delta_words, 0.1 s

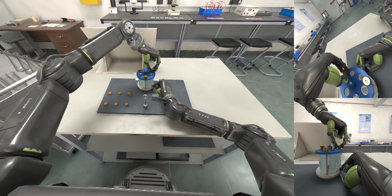R 42 399 452, -52 57 64, 35 -54 77, 0, tips 21 44 81, 17 51 125, 6 43 74, -10 41 66, -22 39 60. L 32 311 501, 8 100 2, -97 8 -22, 10, tips 16 -33 124, 25 -58 126, 6 -58 126, -10 -41 57, -22 -41 52. Base. Head 2 48. Camera 1274, 0 74 67, 100 0 0

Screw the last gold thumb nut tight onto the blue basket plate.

R down 6 away 1 tipnear 1 open 1t500500500i499502500m500500500r500499501l500500501 L down 3 away 1 cw 12 open 7t500504500i499496500m500496500r501500500l501501501 B500500500
